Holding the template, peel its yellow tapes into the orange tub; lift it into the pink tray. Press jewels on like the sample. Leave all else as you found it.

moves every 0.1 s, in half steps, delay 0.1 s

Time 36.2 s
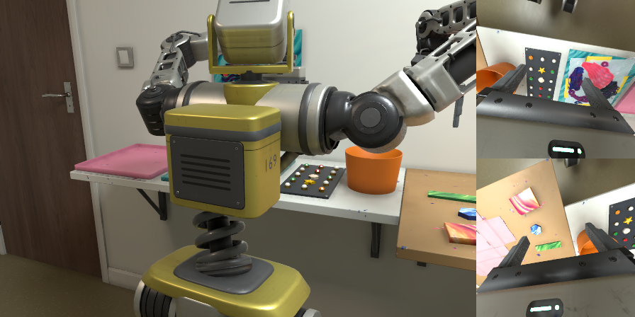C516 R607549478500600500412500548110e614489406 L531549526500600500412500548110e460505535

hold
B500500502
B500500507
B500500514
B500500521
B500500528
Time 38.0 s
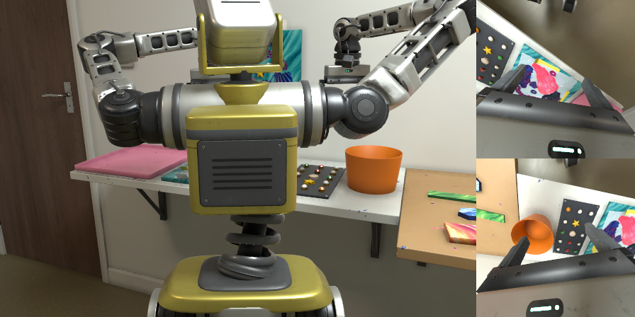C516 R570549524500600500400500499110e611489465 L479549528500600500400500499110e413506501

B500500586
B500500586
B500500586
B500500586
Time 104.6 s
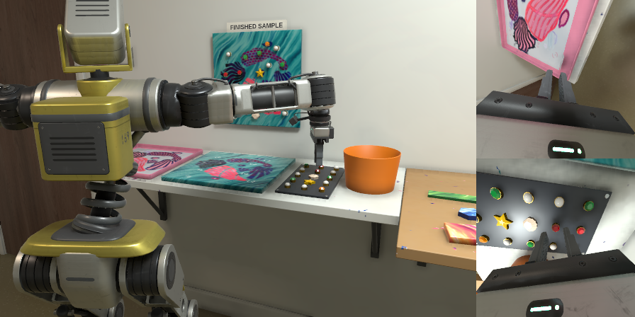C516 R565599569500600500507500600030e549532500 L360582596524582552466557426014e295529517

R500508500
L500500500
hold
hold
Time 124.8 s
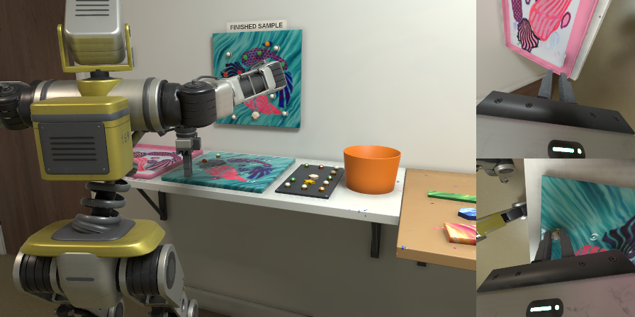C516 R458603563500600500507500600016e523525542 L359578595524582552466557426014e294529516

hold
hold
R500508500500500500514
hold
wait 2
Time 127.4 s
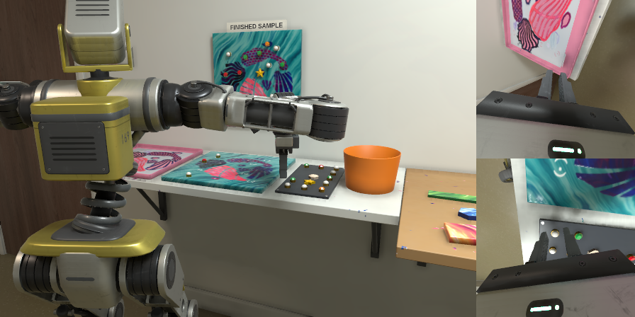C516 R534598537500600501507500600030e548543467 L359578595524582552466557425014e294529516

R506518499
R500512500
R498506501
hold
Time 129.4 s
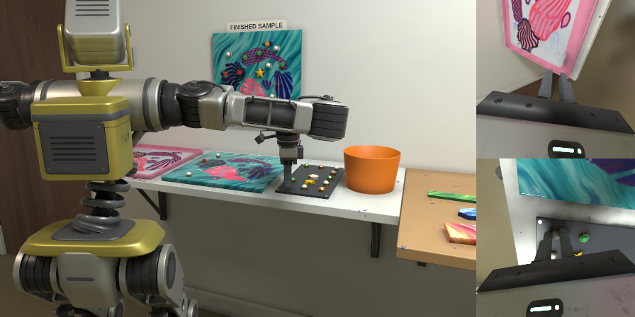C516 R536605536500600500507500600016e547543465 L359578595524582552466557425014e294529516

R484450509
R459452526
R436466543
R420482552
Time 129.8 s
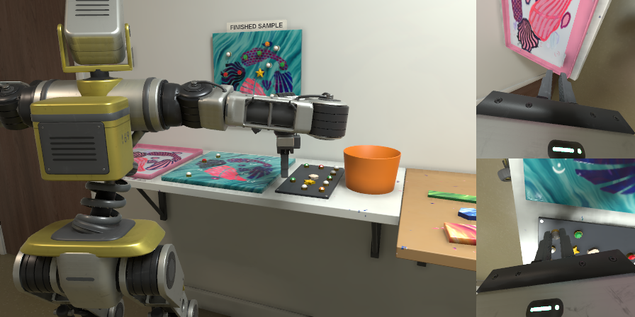C516 R532596539500600501507499600016e548541468 L359578595524582552466557425014e294529516

R413494557
R411498557
R411498557e493456605
R411498555e483454607
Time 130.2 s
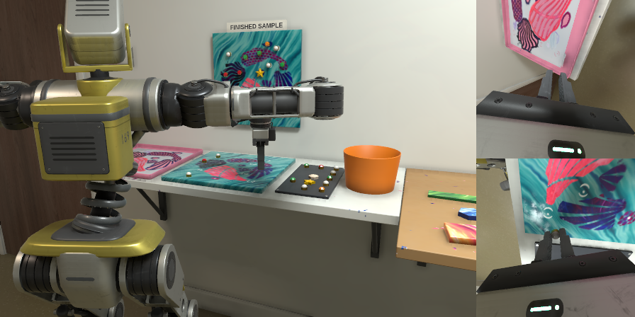C516 R512594551501600500507500600016e550531494 L359578595524582552466557425014e294529516

R413498557
R411498557
R411498557
R411496557
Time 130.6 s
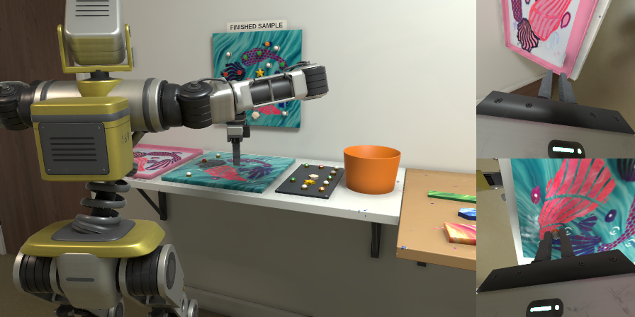C516 R495593562500600500507500600016e545525511 L359578595524582552466557425014e294529516

R411498555
R412498555e436482584
R418500552
R431500547
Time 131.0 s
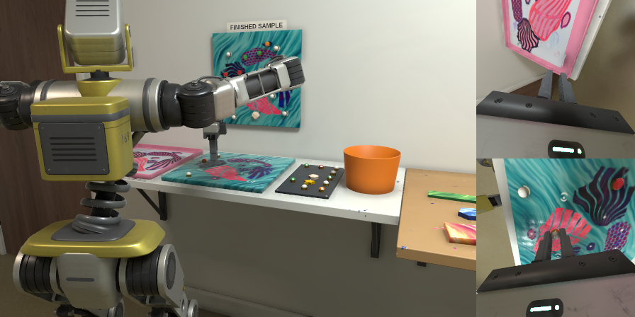C516 R474593575500600500507500600016e528520535 L359578595524582552466557425014e294529516

R452506531
R479514513
R496516502
R502512499
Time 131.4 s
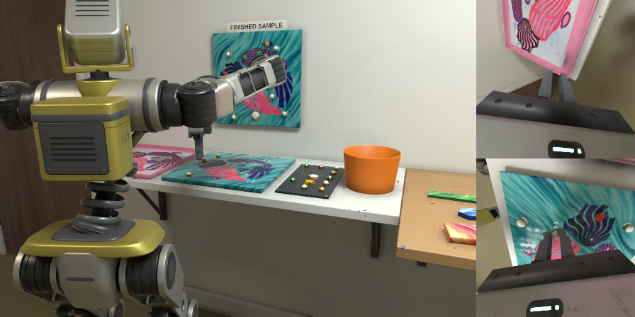C516 R466594581500600500507500600016e523521541 L359578595524582552466557425014e294529516

R500508500
hold
hold
hold
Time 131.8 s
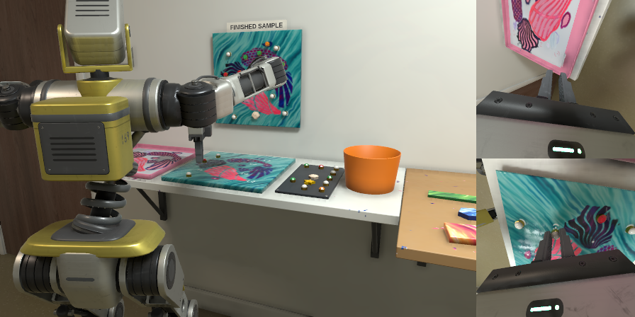C516 R466596581500600500507500600016e523522541 L359578595524582552466557425014e294529516

R500522500
R499542503
R499542503
R500526500
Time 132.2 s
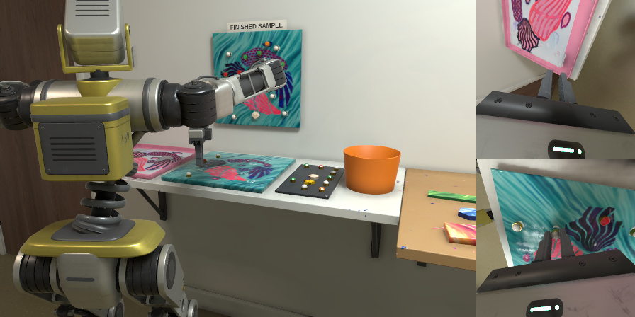C516 R466601581500600500507500600016e522524542 L359578595524582552466557425014e294529516

R500512500
hold
hold
R502508499500500500514
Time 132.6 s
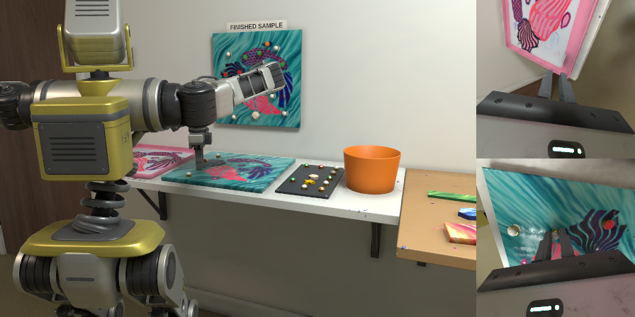C516 R466603581500600500507500600016e522525542 L359578595524582552466557426014e294529516

hold
hold
hold
R500488500
R502460499
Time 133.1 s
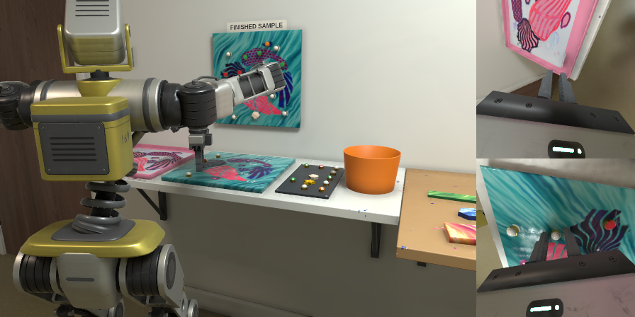C516 R466604581500600500507500600030e522525542 L359578595524582552466557425014e294529516

R526448500
R568462501e541482459
R601484503e555492444
R612494502
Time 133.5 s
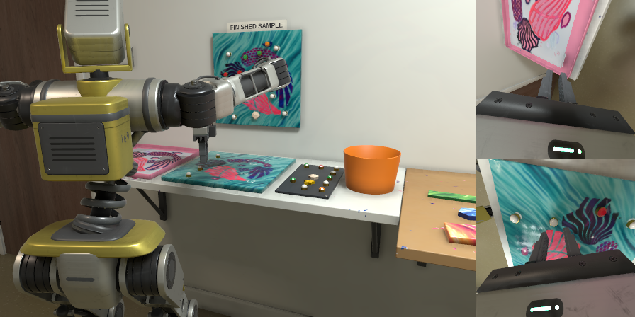C516 R472596581500600500507500600030e527522537 L359578595524582552466557425014e294529516

R613500500
R614502502
R616502501
R616502501
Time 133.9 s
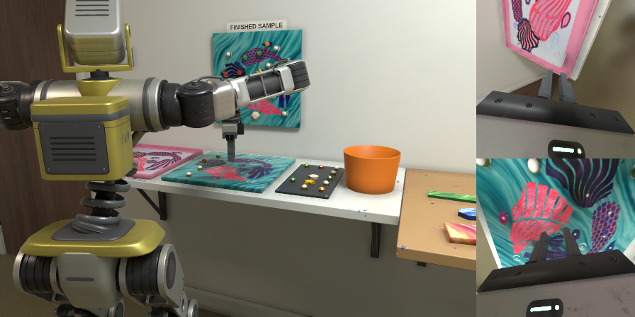C516 R496595581500600500507500600030e538524524 L359578595524582552466557425014e294529516

R614502502
R614500502e518504462
R614500502
R614500502
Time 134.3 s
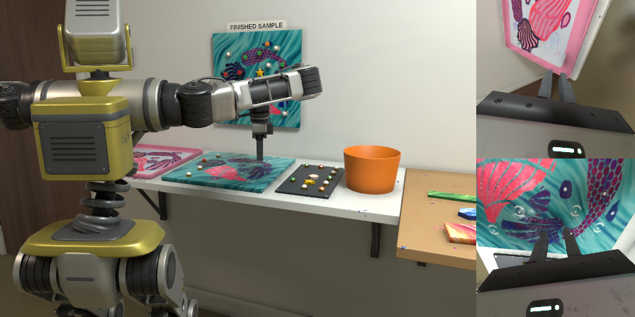C516 R520596582500600500507500600030e543526515 L359578595524582552466557425014e294529516

R614502502
R614502502
R614502502
R614502502
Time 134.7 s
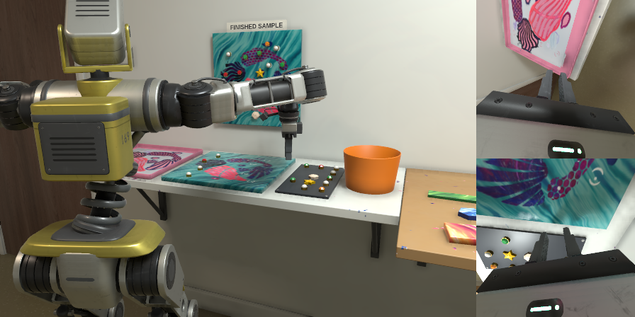C516 R545596582500600500507500600030e545528511 L359578595524582552466557425014e294529516

R605506501
R590510503
R562514502
R529518501
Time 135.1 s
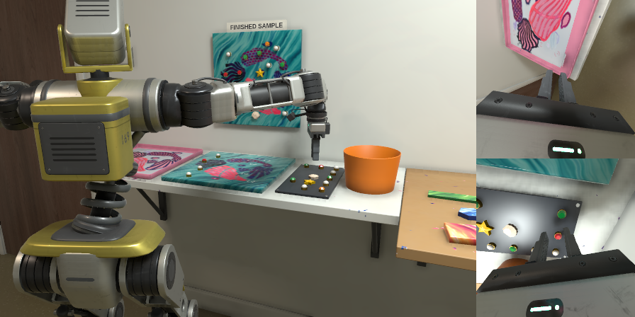C516 R567597582499600500507500600030e544531515 L359578595524582552466557425014e294529516

R507516501
R501512502
hold
hold
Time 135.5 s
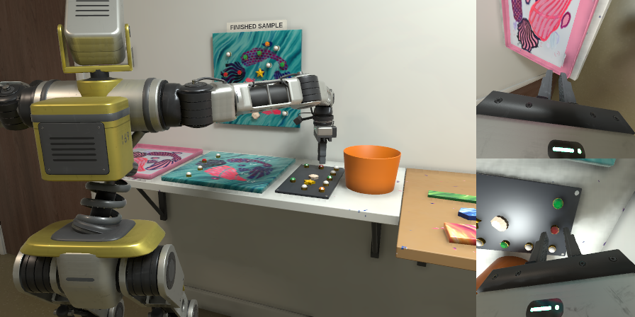C516 R571600582500600500507500600030e543532517 L359578595524582552466557425014e294529516

R498500501
hold
hold
R500516500e498500505
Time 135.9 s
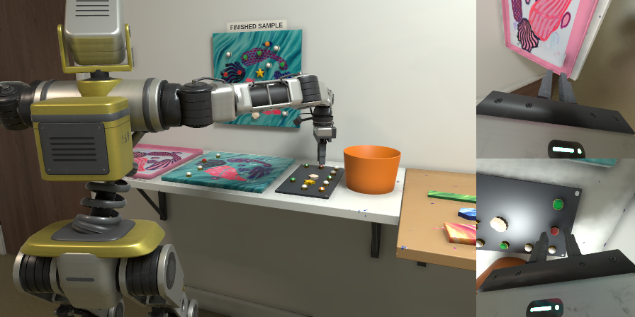C516 R570601582500600500507500600030e543532517 L359578595524582552466557425014e294529516

R500530500e497504508
R498526501
R499510498
hold
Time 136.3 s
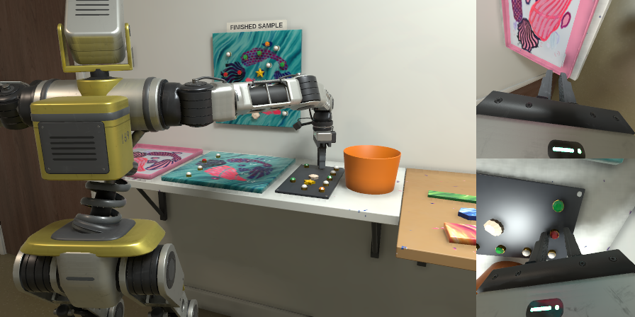C516 R570605582500600500507500600030e543533518 L359578595524582552466557425014e294529516

hold
R500500500500500500470
hold
hold
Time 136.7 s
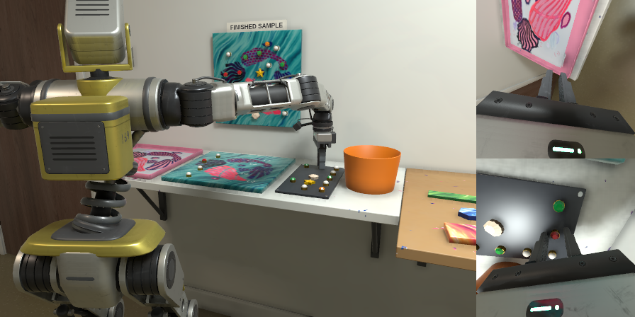C516 R570605582500600500507500600022e543533517 L359578595524582552466557425014e294529516

hold
R501496502
R500472500
R492448501
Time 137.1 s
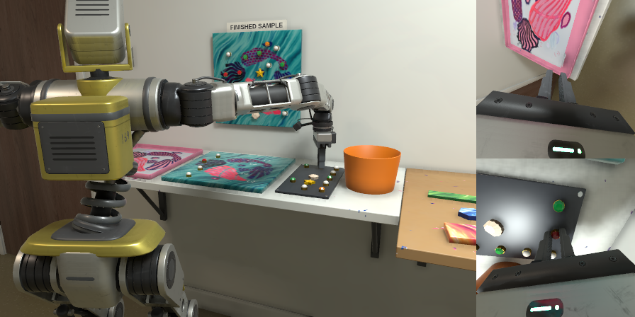C516 R570605582500600500507500600016e543533517 L359578595524582552466557425014e294529516

R462446508
R426460516
R404480519
R394492521
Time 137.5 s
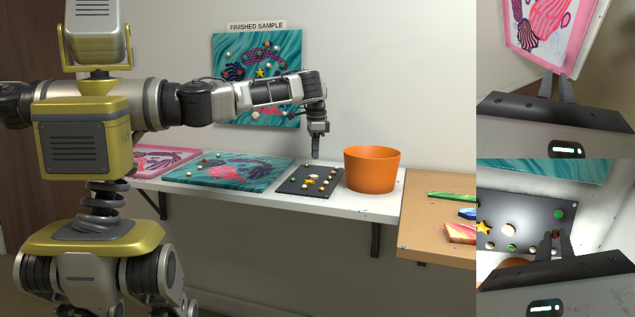C516 R563595584500600501507499600016e544529515 L359578595524582552466557425014e294529516

R390498523
R388498524e487486525
R388498524e483486531
R388496524e479488537
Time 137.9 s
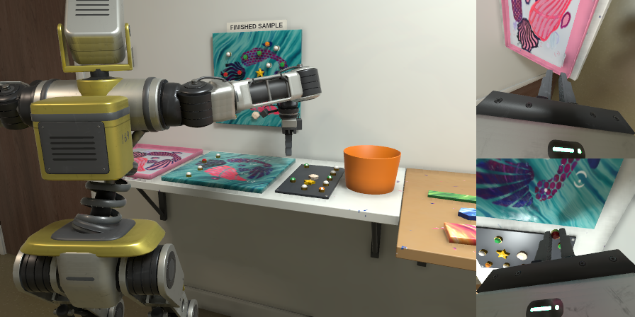C516 R537594589501600500507500600016e541526519 L359578595524582552466557425014e294529516

R390498523e475486539
R390498523
R390498523
R390498523
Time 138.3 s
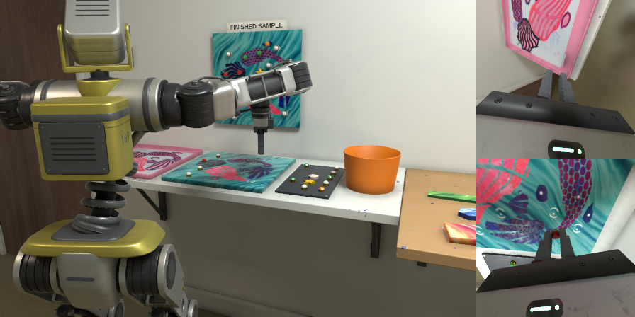C516 R516593593501600500507500600016e537524526 L359578595524582552466557425014e294529516

R390498523
R392498522
R404500519
R422504516e457496538
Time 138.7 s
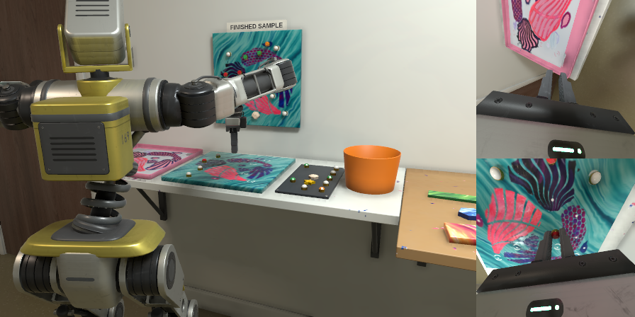C516 R493593598500600500507500600016e528523537 L359578595524582552466557425014e294529516

R455512511e473498523
R484516504
R500516500
R502510499
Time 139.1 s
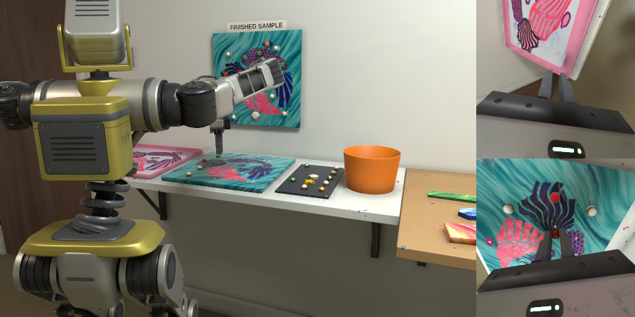C516 R482595600500600500507500600016e521523542 L359578595524582552466557425014e294529516

hold
hold
hold
R500522500
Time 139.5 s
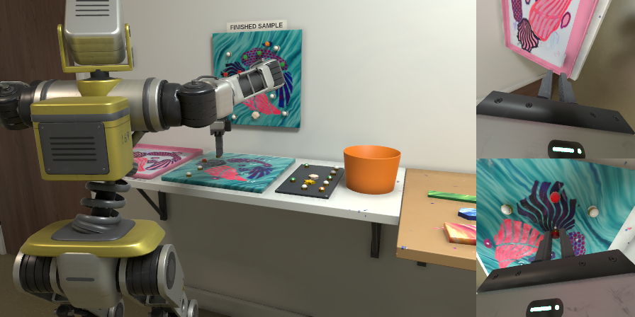C516 R482596600500600500507500600016e521523542 L359578595524582552466557425014e294529516

R500542500
R500542500
R500526500
R500512500
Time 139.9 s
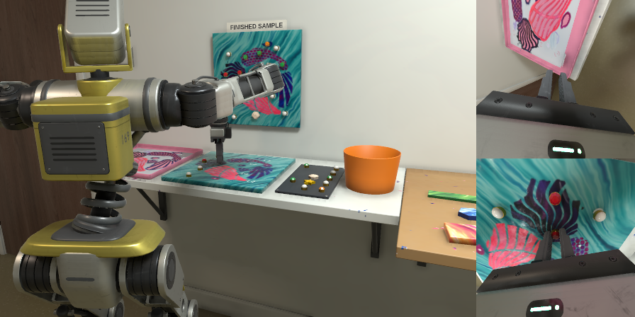C516 R482603600500600500507500600016e521526543 L359578595524582552466557425014e294529516

hold
hold
R500510500500500500514
hold
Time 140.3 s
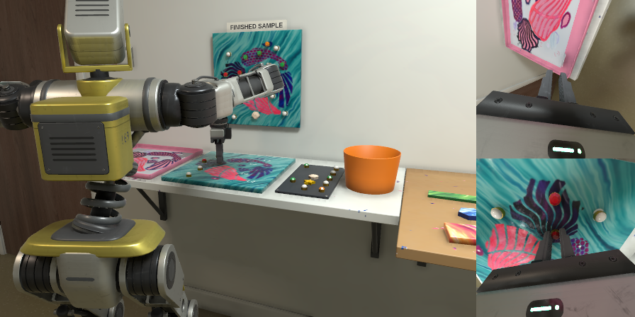C516 R482603600500600500507500600019e521527543 L359578595524582552466557426014e294529516

R500504500
hold
R500488500
R502462499
R524450496
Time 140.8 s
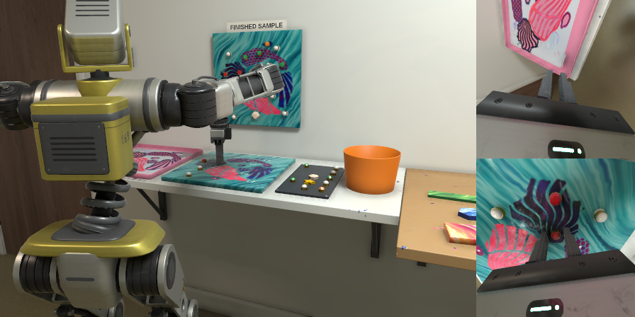C516 R482602600500600500507500600030e521527543 L359578595524582552466557425014e294529516

R563462489
R593482484
R606494483e547496452
R610500482
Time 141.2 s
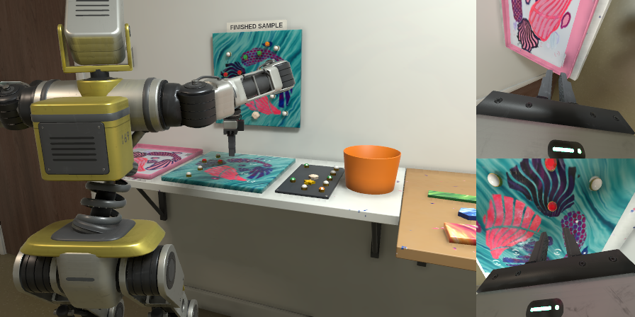C516 R496595598500600501507499600030e528524537 L359578595524582552466557425014e294529516

R610500482
R610502482
R608502482
R610502482
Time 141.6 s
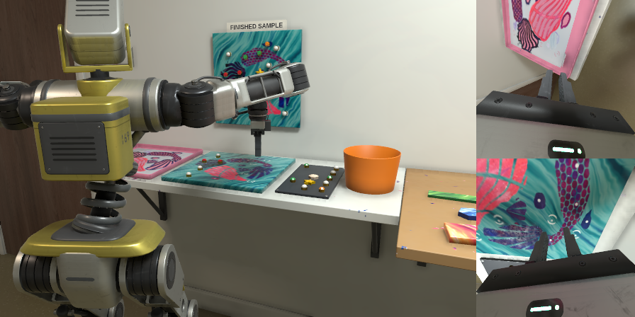C516 R519596594500600501507499600030e537525527 L359578595524582552466557425014e294529516

R609500480
R609502480
R608504482
R600508484e505502491
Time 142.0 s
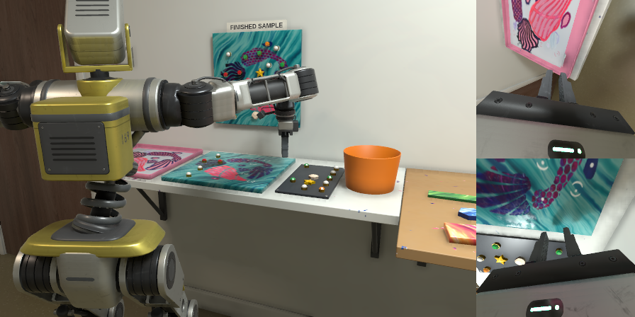C516 R546596590500600500507500600030e542529518 L359578595524582552466557425014e294529516

R585510486e502504499
R560512492
R528518495
R506516499
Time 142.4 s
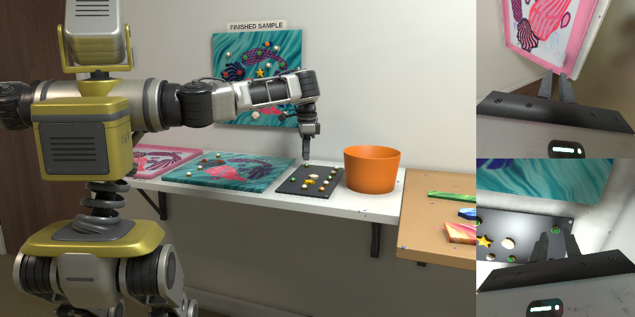C516 R558598587500600500507500600030e542529518 L359578595524582552466557425014e294529516

R498512501
R499508503
hold
R500500500
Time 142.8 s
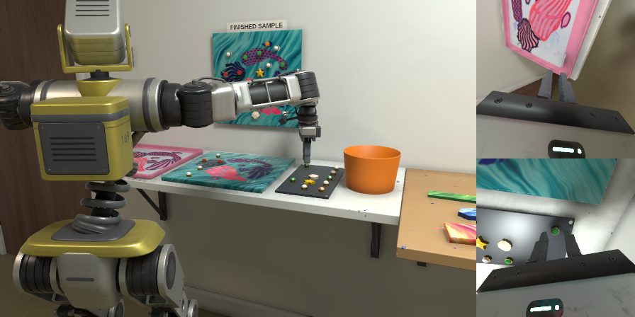C516 R559601588500600500507500600030e542530519 L359578595524582552466557425014e294529516

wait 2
R500516500
R502530499
R502526499
hold
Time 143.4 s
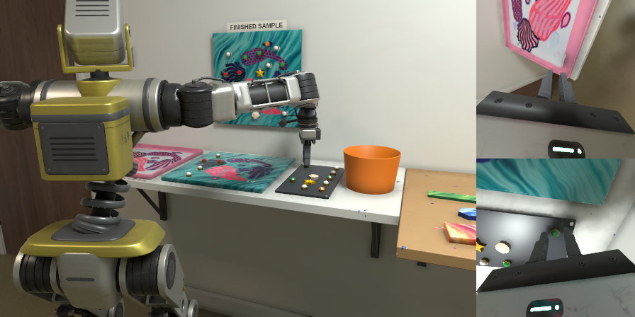C516 R559604587500600500507500600030e542532519 L359578595524582552466557425014e294529516

hold
hold
R500500500500500500470
hold
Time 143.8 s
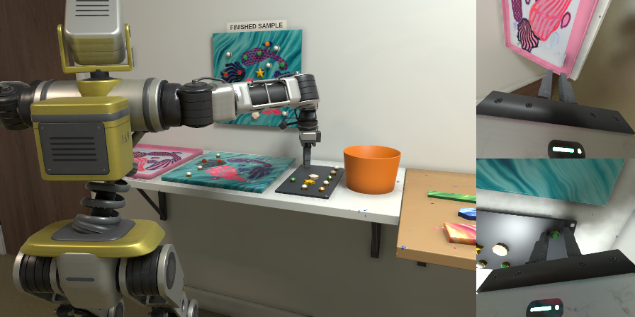C516 R559605587500600500507500600030e542532519 L359578595524582552466557425014e294529516

hold
hold
R501496502
R501476502
R494454502
